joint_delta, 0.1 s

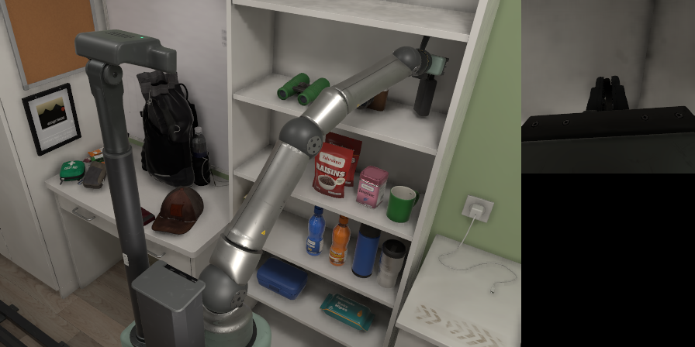R joints 12 33 -14 44 31 28 -23, 807 -221 767, 96 -18 -22, -19 -98 -1, 9. Torso joints 590. Base. Camera -528 -431 1162, 73 43 -54, 52 -85 3

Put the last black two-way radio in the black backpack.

R477409511643495448475497 B500500500
